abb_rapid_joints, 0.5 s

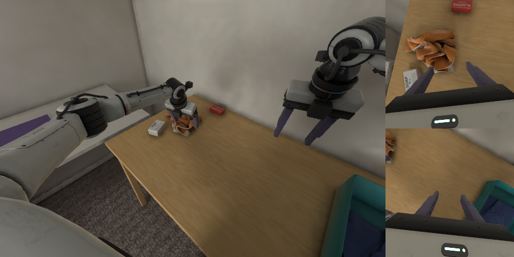R joints 109 19 -102 78 -81 82 -124, 568 -81 1028, 20 0 -98, 2 -100 0, 71. L joints 72 35 -76 56 65 -64 24, 691 336 841, 39 5 -92, 4 -100 -3, 105. Torso joints 368. Base. Head 26 41. Camera 146 37 1345, 68 33 -66, 44 -90 0
T_ROB_R: MoveAbsJ [108.5,18.7,-101.8,77.5,-81.4,82.1,-123.7], vmax, fine, tool0;
T_ROB_R: g_MoveTo 70.8;
T_ROB_L: MoveAbsJ [71.5,35.3,-75.8,55.8,64.7,-63.7,24.3], vmax, fine, tool0;
T_ROB_L: g_MoveTo 105.1;
Set_torso [367.9];
Set_base [0.0,0.0,0.0];
Set_head [25.8,41.2];

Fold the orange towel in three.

T_ROB_L: MoveAbsJ [69.7,32.2,-75.6,48.2,66.0,-60.4,14.8], vmax, fine, tool0;
T_ROB_L: g_MoveTo 90.2;
Set_head [25.7,41.3];
